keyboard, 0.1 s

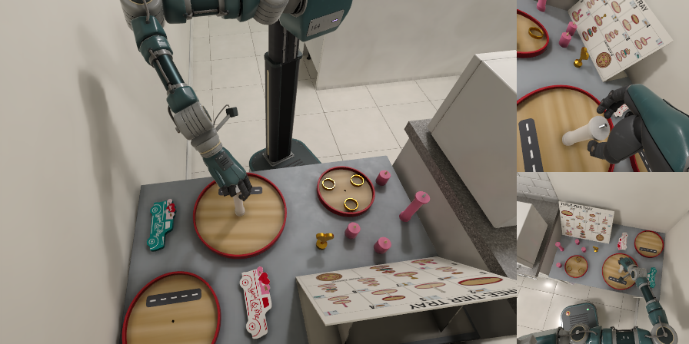R -80 651 411, 0 100 0, 71 0 -71, 44, tips 15 17 125, 24 76 126, 6 76 125, -10 40 66, -21 39 60. Base. Camera 1579, -2 81 58, 100 3 0

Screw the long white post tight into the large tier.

> d1 q8 x1
